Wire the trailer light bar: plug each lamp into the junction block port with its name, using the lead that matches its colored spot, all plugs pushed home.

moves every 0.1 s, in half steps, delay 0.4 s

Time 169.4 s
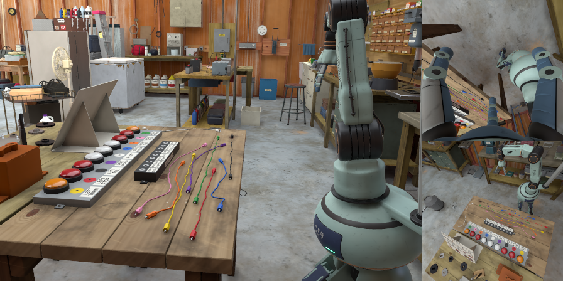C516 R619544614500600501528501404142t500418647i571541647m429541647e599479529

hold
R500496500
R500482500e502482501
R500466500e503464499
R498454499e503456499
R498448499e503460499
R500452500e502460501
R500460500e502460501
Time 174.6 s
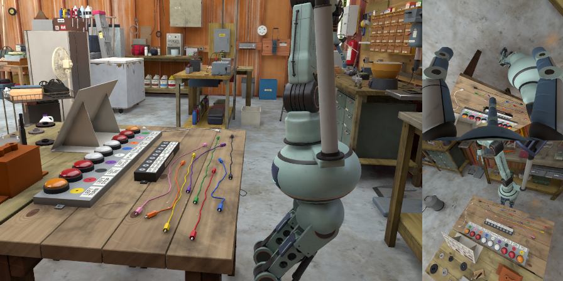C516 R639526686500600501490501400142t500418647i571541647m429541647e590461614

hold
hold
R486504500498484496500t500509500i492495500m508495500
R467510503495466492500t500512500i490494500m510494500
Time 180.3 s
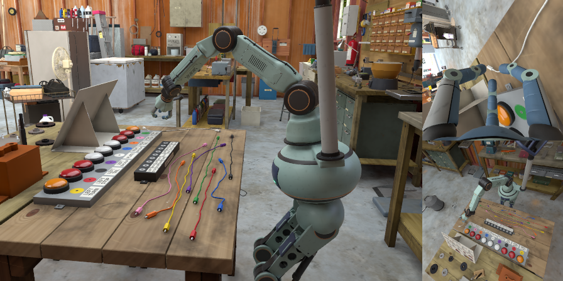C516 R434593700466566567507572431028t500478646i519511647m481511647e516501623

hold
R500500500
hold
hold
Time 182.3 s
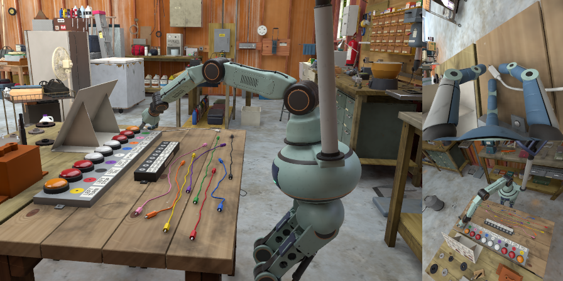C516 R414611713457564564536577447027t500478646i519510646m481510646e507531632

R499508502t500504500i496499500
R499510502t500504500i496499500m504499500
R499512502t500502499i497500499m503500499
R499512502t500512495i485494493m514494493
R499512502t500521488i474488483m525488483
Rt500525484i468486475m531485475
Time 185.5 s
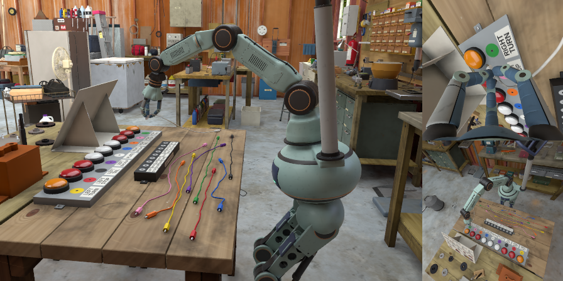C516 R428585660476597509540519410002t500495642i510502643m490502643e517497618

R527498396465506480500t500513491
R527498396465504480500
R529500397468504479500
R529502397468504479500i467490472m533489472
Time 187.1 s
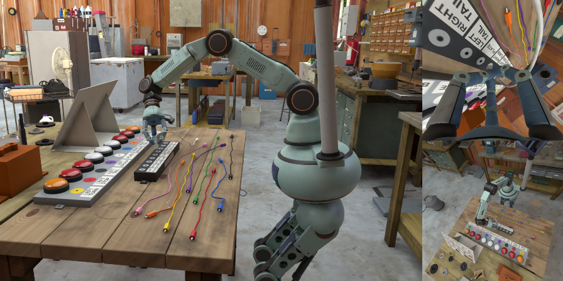C516 R448597584516575435517433427001t500495642i510502644m490502644e509503606

hold
R497504505501500503500
R493510507
R495512504501500503500
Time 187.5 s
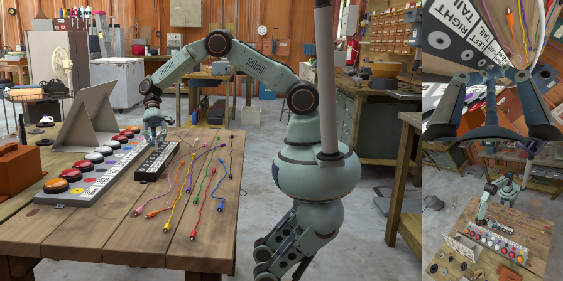C516 R448597584515575435517433427001t500495642i510502644m490502644e509504606

R497512501
R500510500
R500510500
R500512500
R500514500
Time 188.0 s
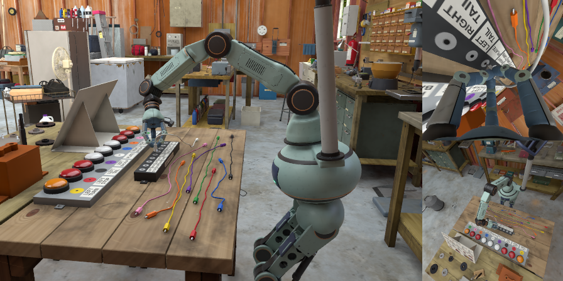C516 R447599585514575436519434427001t500495642i510502644m490502644e508505607

R500516500
R500516500
R500516500
R498518499
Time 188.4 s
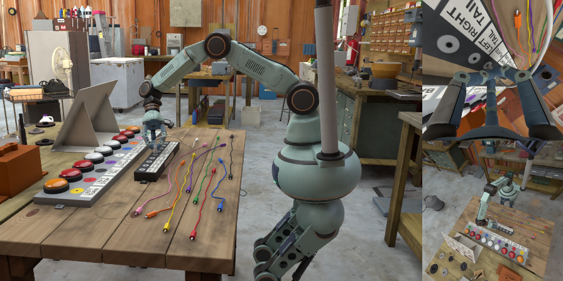C516 R447601585514575436519434427001t500496641i510502644m490502644e508506607

Ri468486473m530484473
hold
hold
R500504500t500511492i471487476m528485477
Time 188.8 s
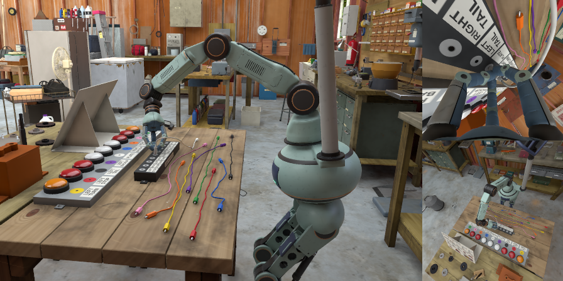C516 R447602585514575435519434427000t500498640i511502645m491504644e507507607

R500502500t500499499i484495489m515493490
Rt500485505i502505499m497503500
R499502502t500480506i508509502m490507502
R501500503i510510503m489509503
R499496502t500491503i509509503m490507503
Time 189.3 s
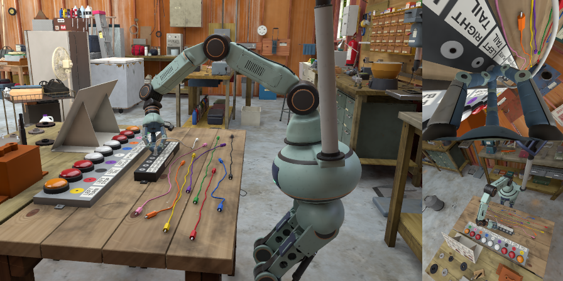C516 R447603585514575435519434427000t500498640i511502645m491504644e507507607

R498492506t500492503i504503501m497503501
R498486511t500492503i500501500m500500501
R495478518t500493502i499499500m501499500
R494470524t500498501
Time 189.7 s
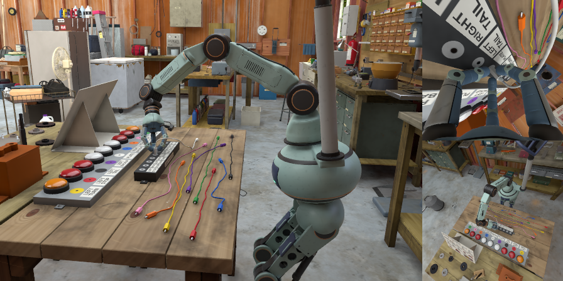C516 R447603585514575436519434427023t500484644i518510646m482510646e507507607

R494460532t500502500i499499500
R495450537
R507426538t500502499
R518404535
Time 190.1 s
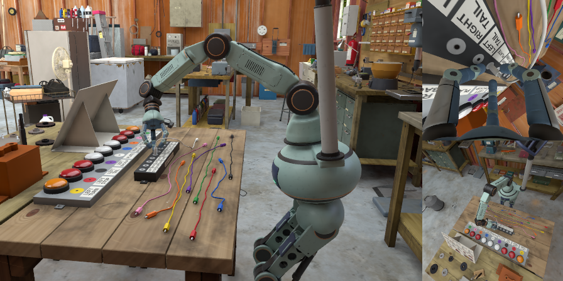C516 R446600588514575436519434427031t500476647i520512647m480512647e508506608

R523416520
R521446504
R511476498
hold
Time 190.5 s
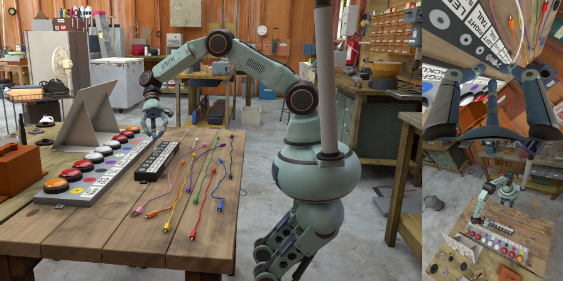C516 R446588595514575436519434427029t500478647i519511647m480511647e511502611

R500500500
hold
hold
B500498500
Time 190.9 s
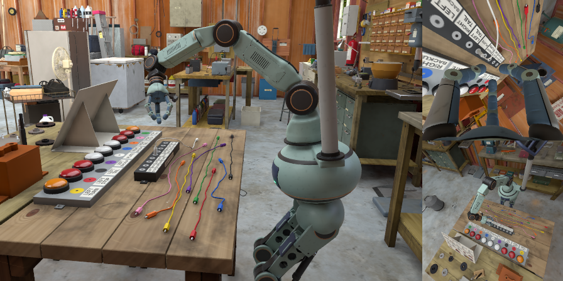C516 R450575598514575436519434427029t500478646i519511647m480511647e517494611

B499494500
B498489500
B497484500
B496480500
B495477501
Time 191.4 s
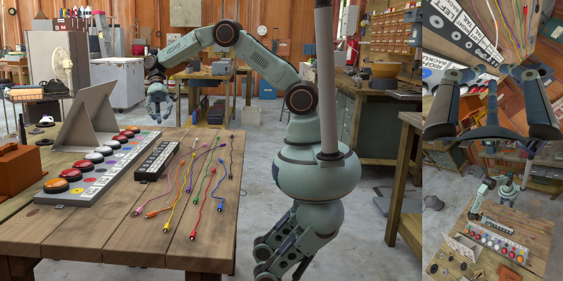C516 R450575599514575436519434427029t500478646i519511647m480511647e517494612

B494474501
B494470500
B494467500
B493466500
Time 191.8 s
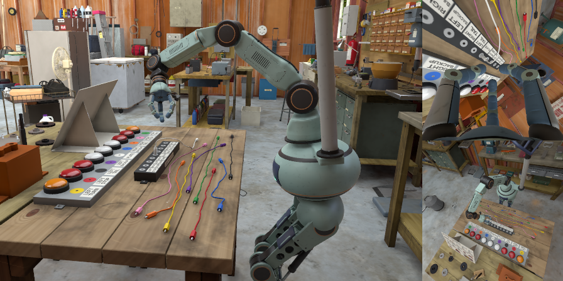C516 R453575607514575436519434427029t500478646i519511647m480511647e519494620

B493464501
B493464501
B493463500
B493463500
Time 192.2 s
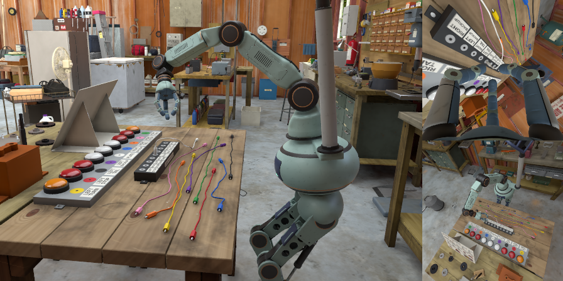C516 R456575619514575436519434427029t500478646i519511647m480511647e522494630

B493464501
B493466501
B493468500
B494470500
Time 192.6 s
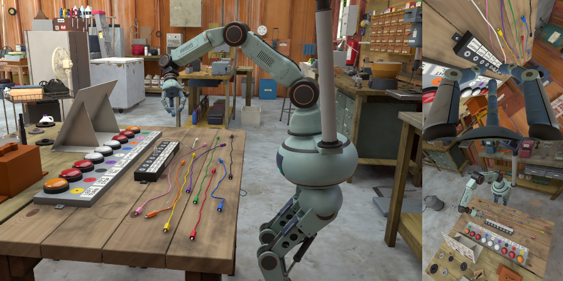C516 R461575634514575436519434427029t500478646i519511647m480511647e527494646

B495473500
B495476500
B496480500
B497484501
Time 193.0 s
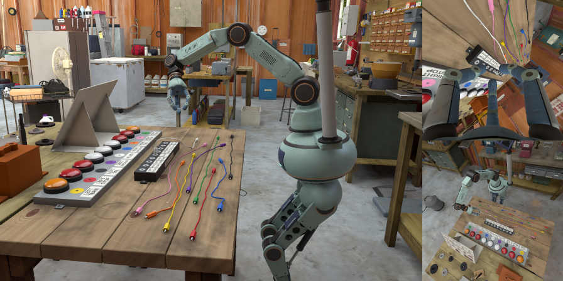C516 R466574650514575436519434427029t500478646i519511647m480511647e532494664

B498488501
B499492500
hold
hold
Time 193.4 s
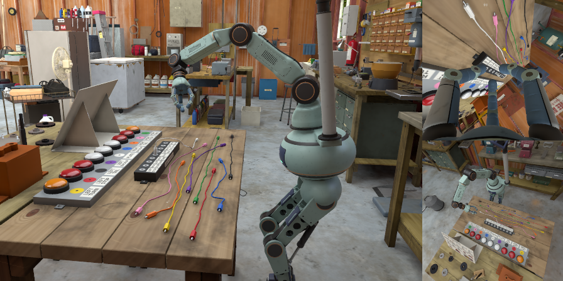C516 R469574659514575436519434427029t500478646i519511647m480511647e535494673

hold
R502504494514502497500
R508508488529504492500
R511512479540504490500
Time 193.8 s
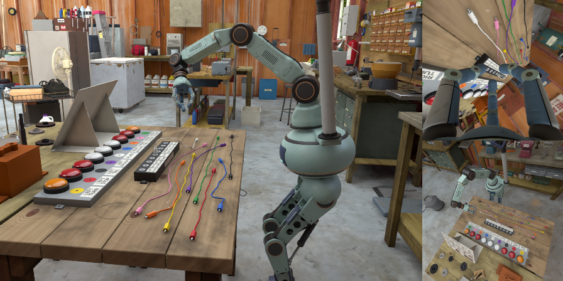C516 R469575661514575436519434427029t500478646i519511647m480511647e536494675

R513518473547506490500
R514520471551508490500
R514520471555508493500
R514522471557508494500
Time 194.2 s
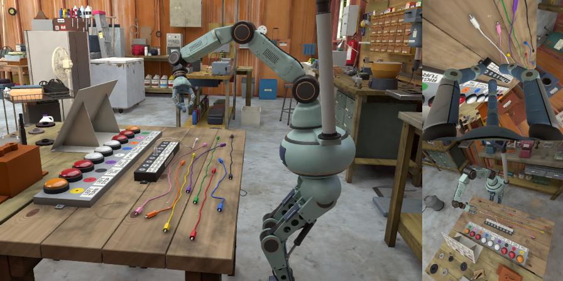C516 R471577659517585450514448416029t500478646i519511647m480511647e537490669

R513522473557510497500
R512524474558510499500
R514528475558510499500
R514530475557510504500
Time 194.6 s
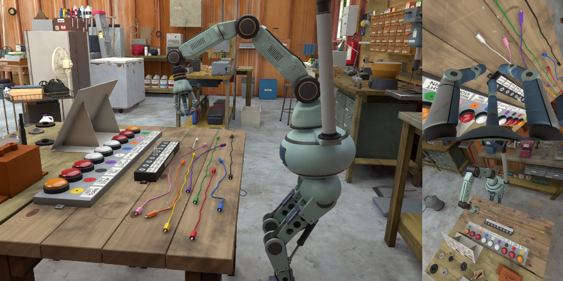C516 R474582654521597487506485401029t500478646i519511647m480511647e540486657

R514530478558508506500
R515530481556508505500
R511534483557508508500
R509536487553506510500
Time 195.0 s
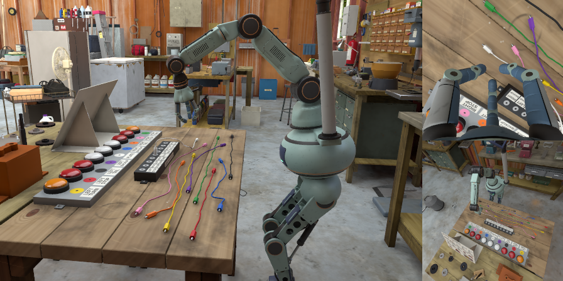C516 R477588649521594527498528404029t500478646i519511647m480511647e538488645

R510534488546504511500
R512534493535502508500
R509532497523502505500
R507520497512500503500
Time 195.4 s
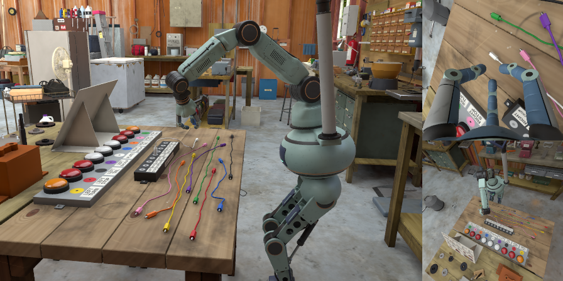C516 R479594646519576562490564424029t500478646i519511647m480511647e534496632

R501506498
hold
hold
hold
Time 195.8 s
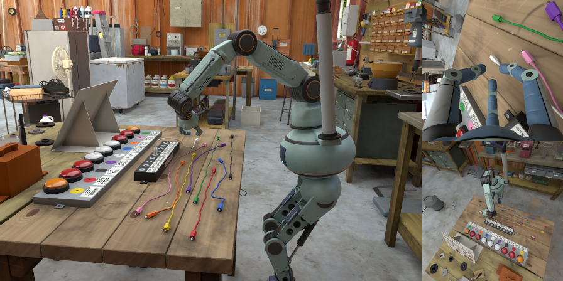C516 R481600645517564575486577438029t500478646i519511647m480511647e531504626

R503508514
R506516528
R508524539497500501500
R509528544
R508530539
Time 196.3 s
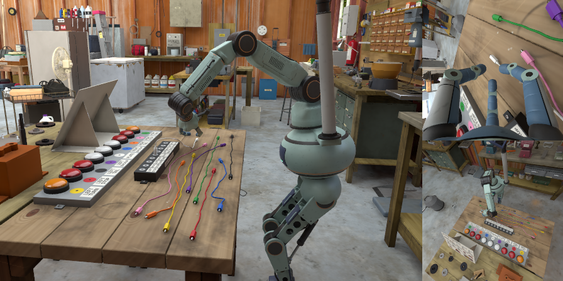C516 R481601646516564575486577438029t500478646i519511647m480511647e530504626

R505528525
R504522517
R502518511
R501512506
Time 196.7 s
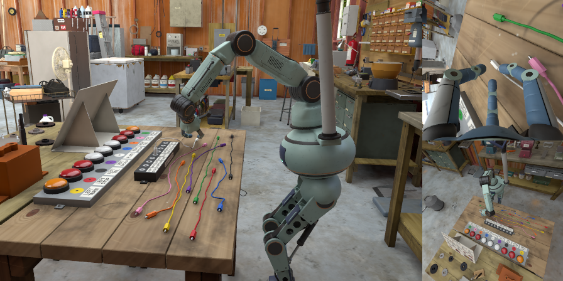C516 R483606655516565574486576437029t500478646i519511647m480511647e529504630

R499508502
R500504500
hold
hold
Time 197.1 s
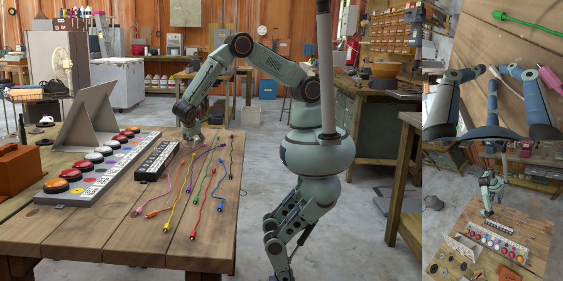C516 R484610658517565575486576437029t500478646i519511647m480511647e528506631

R500506500t500505500i496498500m505499500
R500508500
R502510501t500505500i496499500m505499500
R501510503t500501500i499502500m501502500
R501510503t500508497i490497496m510497496
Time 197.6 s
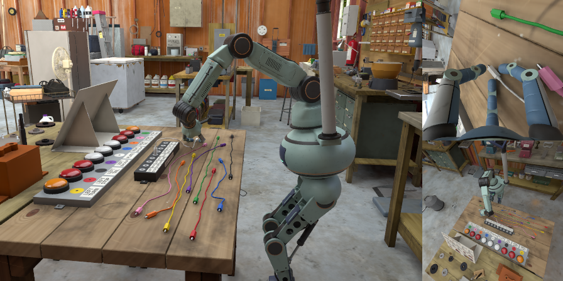C516 R484611658516565574486576437027t500478646i519510646m481510647e527506631

R501510503t500517491i478491487m521491487
Rt500525484i469486477m531486477
Rt500519488i472489479m528489479
R500504500t500514492i478494486m523493486
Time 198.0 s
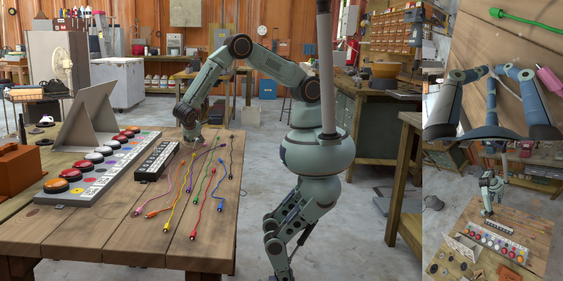C516 R484613658516565574486576437016t500483646i515505645m485505646e527507631

Ri477493485m523493485
Rt500516490i474491481m526491481
R500506500t500518488i471490478m529490478
R500508500t500519487i470490477m530490477
R500510500
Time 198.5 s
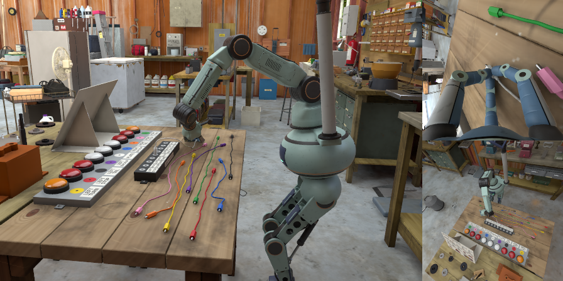C516 R484613658516564575486576437004t500491643i510500643m490500643e527508631

R500508500
R498500499497500501500
R497488498494500501500
R493464496490500505500
R491440492483502508500t500516490i469488475m531488475
R485416486475502513500
R479400481469502515500
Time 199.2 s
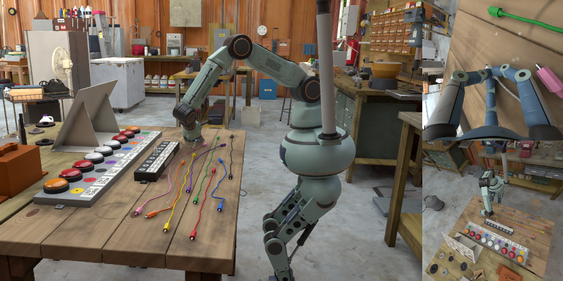C516 R483612658516566574486575436002t500494641i510501643m490501643e527506631

R466402471463502517500
R453416458460502517500
R442440446460504517500
R436464437460504517500t500515490i469489474m531488474
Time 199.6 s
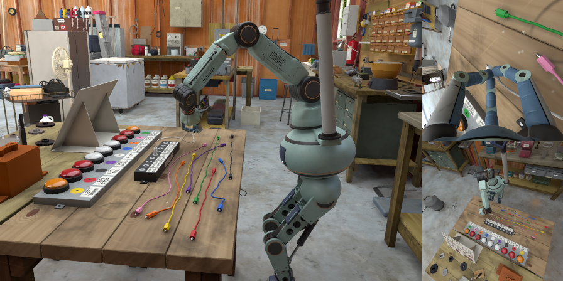C516 R480595654510579560479561424002t500494642i510501643m490502643e537490637

R431482434460504517500
R429492433460504514500
R431498434458504513500
R430502435457504515500
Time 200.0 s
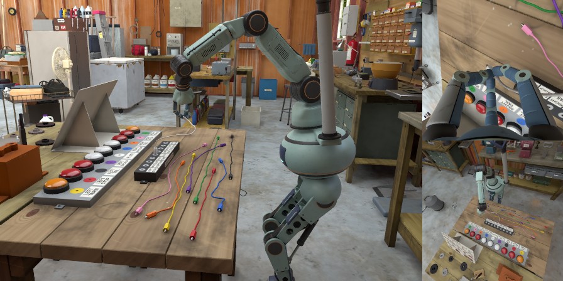C516 R468581642499594534470532410002t500494642i510502643m490502643e543484641

R430502435457506515500t500514490i468489473m532489473
R429502433458506513500
R431504434456504512500
R430506435456504512500
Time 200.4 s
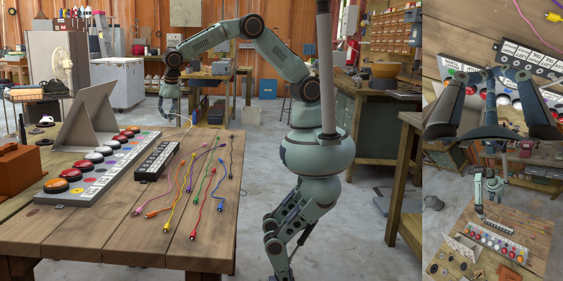C516 R452580627489599504466500406002t500494642i510502643m490502643e538488642

R430508435456504512500
R430510435457504511500
R430520435459504509500t500513492
R432536437461502508500t500518488i469487475m531486475
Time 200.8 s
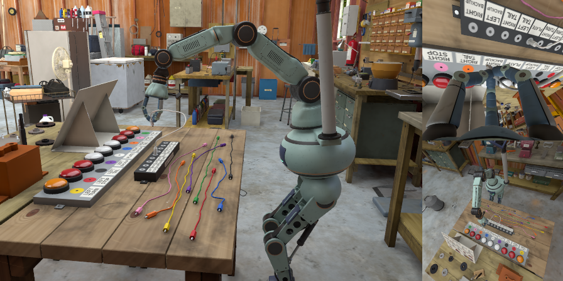C516 R436580612479594474464468413002t500494642i510502643m490502643e531497642

R442562443470502506500
R453582451479502503500
R470578466487500501500
R488558482
